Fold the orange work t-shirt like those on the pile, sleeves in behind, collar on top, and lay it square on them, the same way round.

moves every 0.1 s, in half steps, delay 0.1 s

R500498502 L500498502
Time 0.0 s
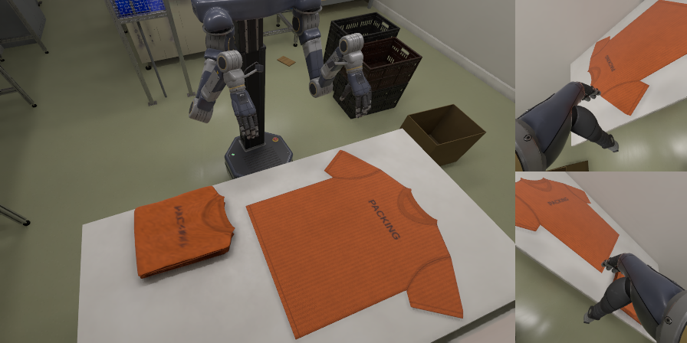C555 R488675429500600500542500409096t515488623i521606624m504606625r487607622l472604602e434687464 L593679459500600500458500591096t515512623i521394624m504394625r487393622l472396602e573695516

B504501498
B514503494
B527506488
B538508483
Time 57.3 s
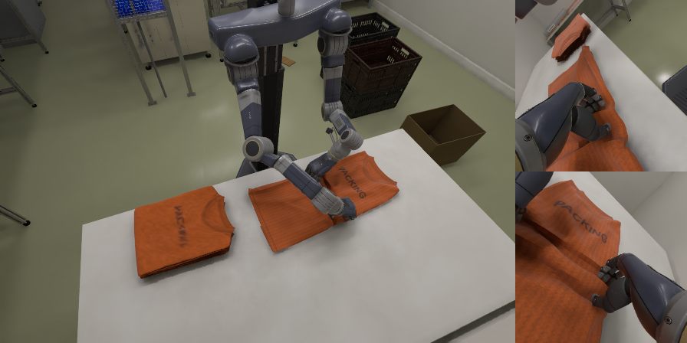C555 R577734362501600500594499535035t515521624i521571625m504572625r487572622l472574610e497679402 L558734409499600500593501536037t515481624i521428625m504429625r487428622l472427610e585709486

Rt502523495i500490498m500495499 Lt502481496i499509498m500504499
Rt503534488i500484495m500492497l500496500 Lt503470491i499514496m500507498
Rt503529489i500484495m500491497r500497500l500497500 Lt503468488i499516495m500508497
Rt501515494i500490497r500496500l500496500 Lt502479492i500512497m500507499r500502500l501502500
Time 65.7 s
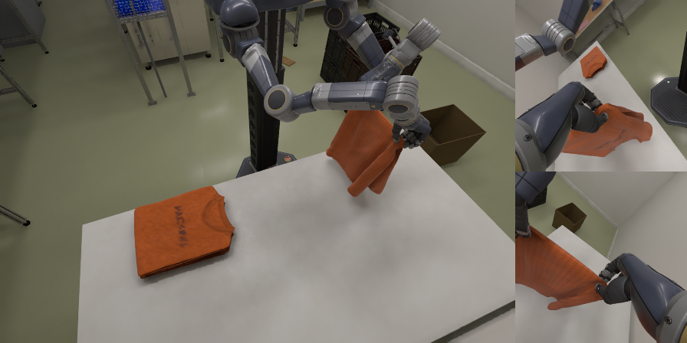C555 R605645382500600500594500535001t516544622i518561626m505559626r487552622l472554610e515624398 L590645430501600500594500534002t516458623i516440626m504443626r487447622l472447610e626654482

R516462516 L516462516e531464509
R513466513 L515466514e531464513
R509472511 L511472511e529466515
R505480509 L507480511e521474512
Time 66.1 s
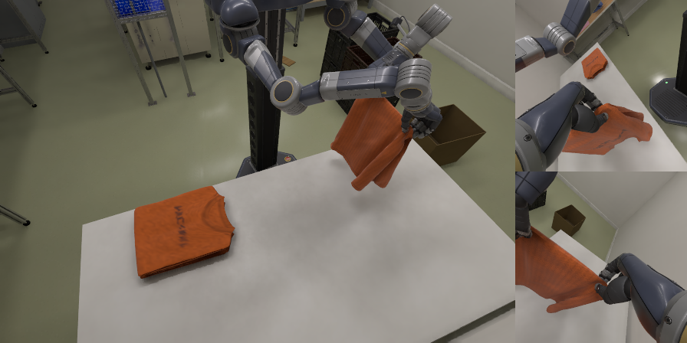C555 R609638385500600500594500535001t516544622i518561626m505559626r487552622l472554610e520618399 L594638433500600500594500534002t516458623i516440626m504443626r487447622l472447610e634646485

R503486506 L503486506e513484507
Le506492503
hold
hold
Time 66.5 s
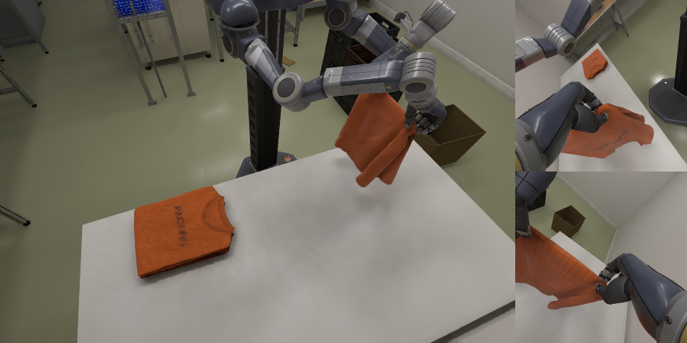C555 R610635386500600500594500535001t516544622i518561626m505559626r487552622l472554610e521615400 L595635434500600500594500534002t516458623i516440626m504443626r487447622l472447610e637642487

hold
hold
hold
R494500501 L496498502
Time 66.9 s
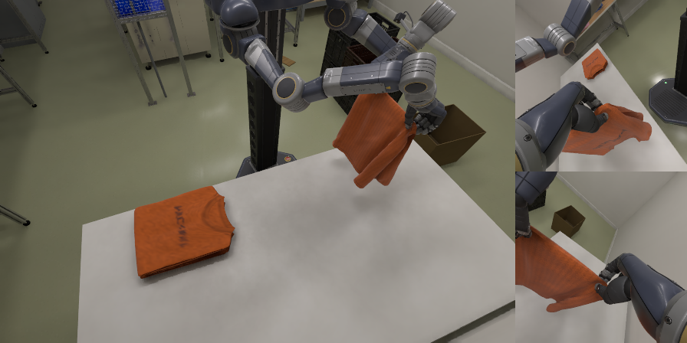C555 R610635386500600500594500535001t516544622i518561626m505559626r487552622l472554610e521616400 L595636434500600500594500534002t516458623i516440626m504443626r487447622l472447610e637642487

hold
R494498501
L496498502
hold
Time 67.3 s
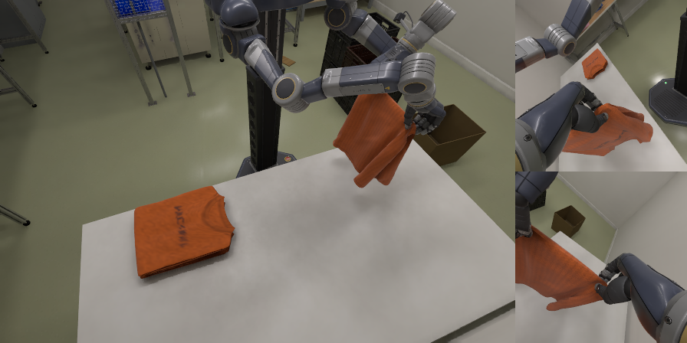C555 R610636386500600500594500535001t516544622i518561626m505559626r487552622l472554610e521616400 L595636434500600500594500534002t516458623i516440626m504443626r487447622l472447610e637642487

hold
hold
hold
hold
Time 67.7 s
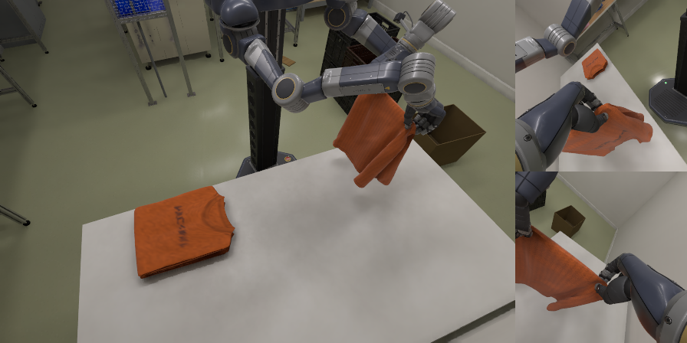C555 R610636386500600500594500535001t516544622i518561626m505559626r487552622l472554610e521616400 L595636434500600500594500534002t516458623i516440626m504443626r487447622l472447610e637642487

hold
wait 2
B500499500
B499494500
B498486500
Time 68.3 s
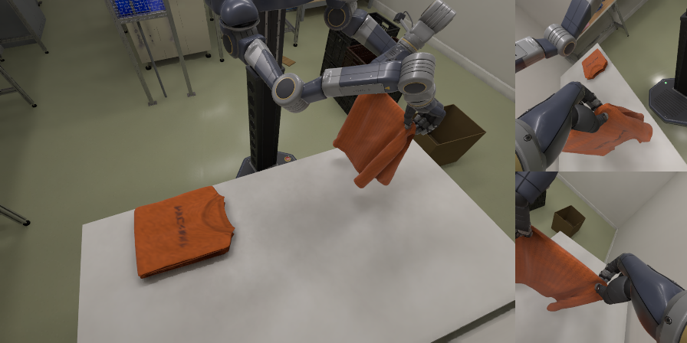C555 R610636386500600500594500535001t516544622i518561626m505559626r487552622l472554610e521616399 L595636434500600500594500534002t516458623i516440626m504443626r487447622l472447610e637642487

B497477500
B496469500
B495462500
B494456500
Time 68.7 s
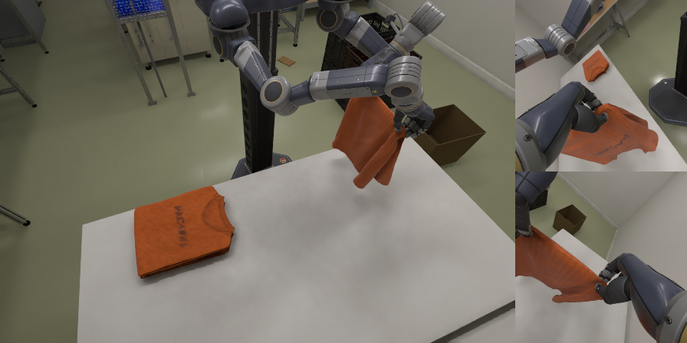C555 R596636381500600500594500535001t516544622i518561626m505559626r487552622l472554610e507616394 L582636429500600500594500534002t516458623i516440626m504443626r487447622l472447610e624641481

B493451500
B492446500
B491441500
B491437500
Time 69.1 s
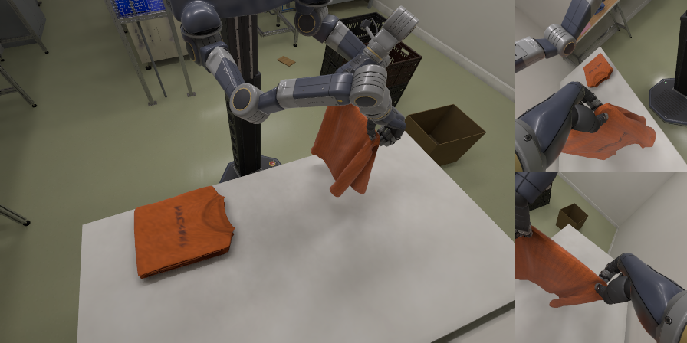C555 R578636374500600500594500535001t516544622i518561626m505559626r487552622l472554610e491616389 L563636422500600500594500534002t516458623i516440626m504443626r487447622l472447610e607641476

B491434500
B491433500
B490432500
B490431500
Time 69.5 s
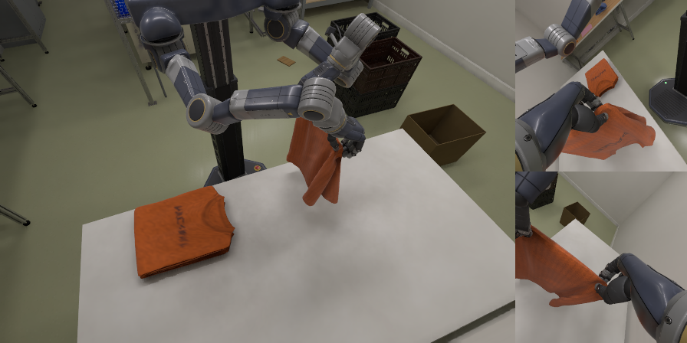C555 R545636362500600500594500535001t516544622i518561626m505559626r487552622l472554610e457616376 L531636410501600500594500534002t516458623i516440626m504443626r487447622l472447610e573641463

B490432500
B491435500
B491437500
B492441500
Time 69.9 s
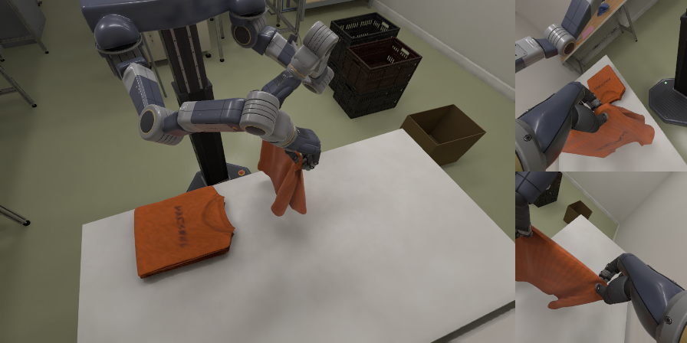C555 R517636352500600500594500535001t516544622i518561626m505559626r487552622l472554610e429616366 L502635400501600500594500534002t516458623i516440626m504443626r487447622l472447610e545642453

B492445500
B493450500
B494456500
B495463500
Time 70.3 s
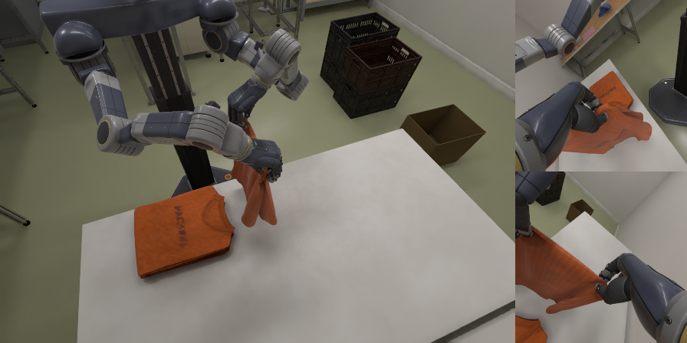C555 R498636345500600500594500535001t516544622i518561626m505559626r487552622l472554610e412616359 L483635393501600500594499534002t516458623i516440626m504443626r487447622l472447610e528642446

B496470500
B497478500
B498485500
B499493500
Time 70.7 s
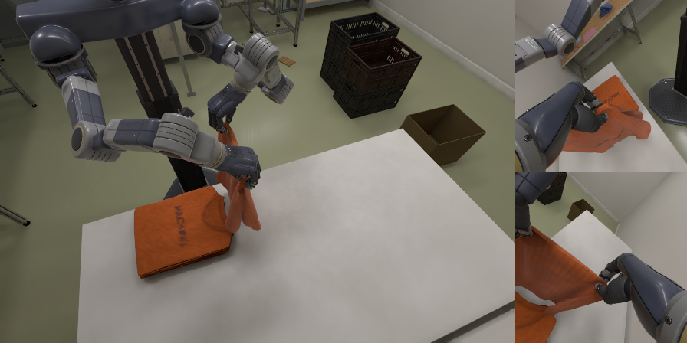C555 R486636340501600500594500535001t516544622i518561626m505559626r487552622l472554610e399616354 L471635388501600500594499534002t516458623i516440626m504443626r487447622l472447610e515641442

hold
hold
hold
hold
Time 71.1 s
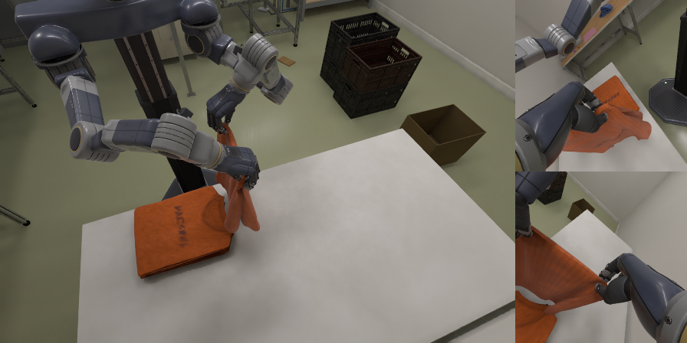C555 R486636340500600500594500535001t516544622i518561626m505559626r487552622l472554610e397616354 L471636389500600500594500534002t516458623i516440626m504443626r487447622l472447610e513641441

hold
hold
hold
hold
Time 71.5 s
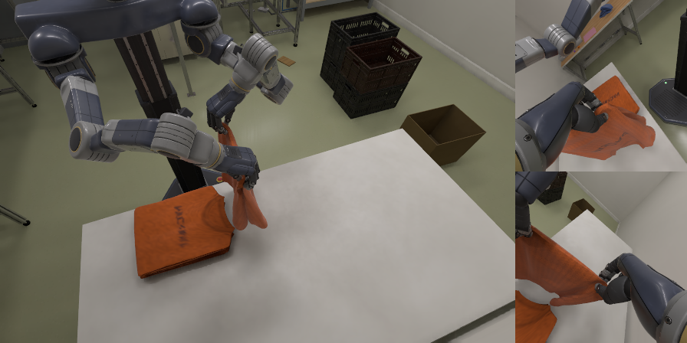C555 R486636340500600500594500535001t516544622i518561626m505559626r487552622l472554610e397616354 L471635388500600500594500534002t516458623i516440626m504443626r487447622l472447610e513642441

hold
hold
hold
hold
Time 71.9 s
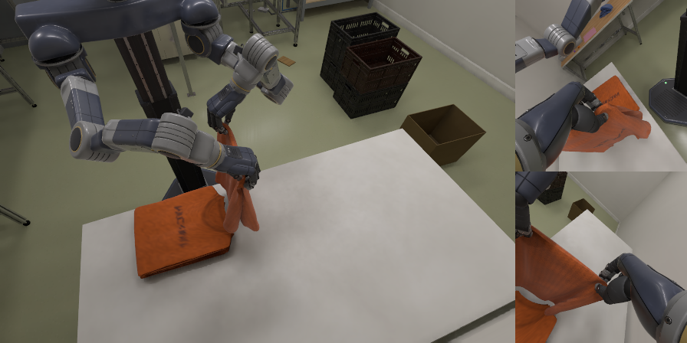C555 R486636340500600500594500535001t516544622i518561626m505559626r487552622l472554610e397616354 L471636388500600500594500534002t516458623i516440626m504443626r487447622l472447610e513642441

hold
hold
hold
hold
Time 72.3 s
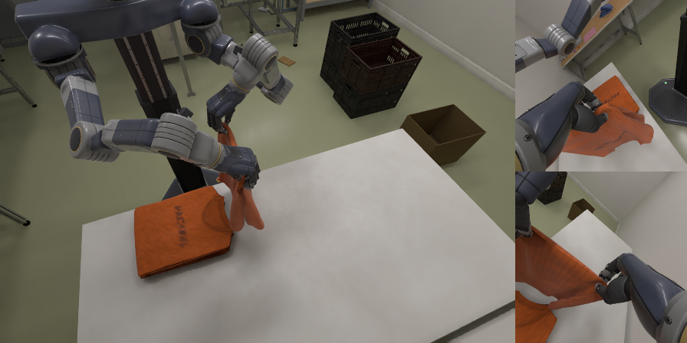C555 R486636340500600500594500535001t516544622i518561626m505559626r487552622l472554610e397616354 L471636388500600500594500534002t516458623i516440626m504443626r487447622l472447610e513642441

hold
hold
hold
hold
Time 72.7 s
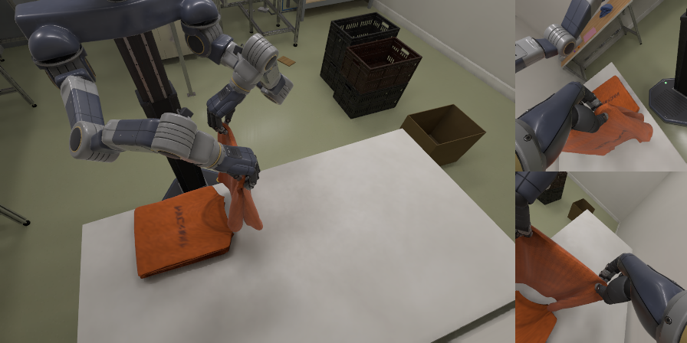C555 R486636340500600500594500535001t516544622i518561626m505559626r487552622l472554610e397616354 L471636388500600500594500534002t516458623i516440626m504443626r487447622l472447610e513642441

hold
hold
hold
hold
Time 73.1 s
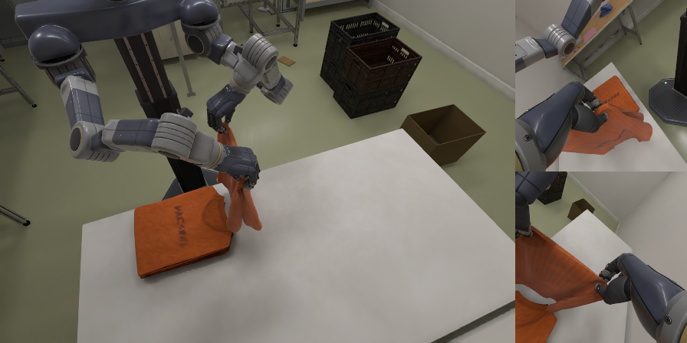C555 R486636340500600500594500535001t516544622i518561626m505559626r487552622l472554610e397616354 L471636388500600500594500534002t516458623i516440626m504443626r487447622l472447610e513642441

hold
hold
hold
R496504502 L496504502
R494510501 L496510502e505498511
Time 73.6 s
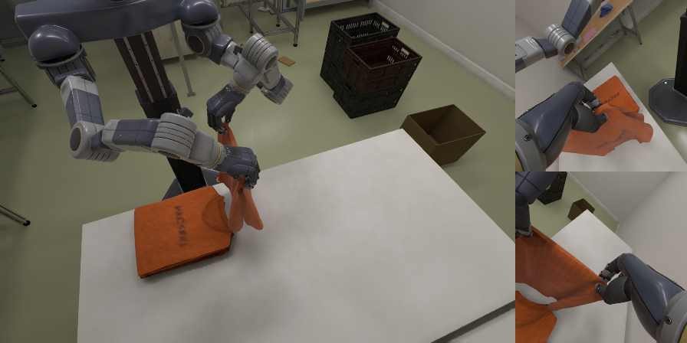C555 R486636340500600500594500535001t516544622i518561626m505559626r487552622l472554610e397616354 L471636388500600500594500534002t516458623i516440626m504443626r487447622l472447610e513642441

R494516501 L494516501e508498517
R494520503 L494520501e506502519
R494526503 L494526501e506504523
R492530501 L492530501e507502525
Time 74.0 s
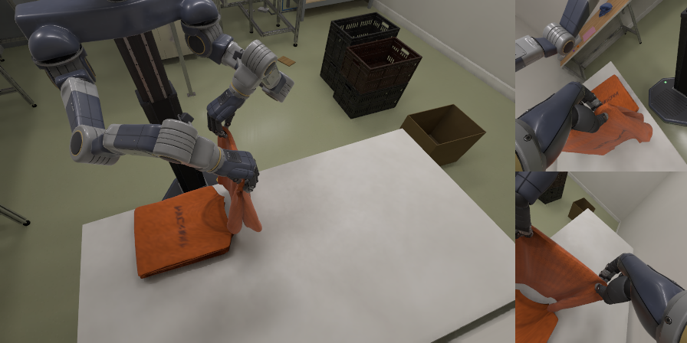C555 R485641340500600500594500535001t516544622i518561626m505559626r487552622l472554610e395620353 L470641388501600500594499534002t516458623i516440626m504443626r487447622l472447610e514642446

R490532501 L490532501e509500527
R488528499 L488528501e510496523
R480522496 L480522496e503500508
R473518493502502498500 L473518493e495506493
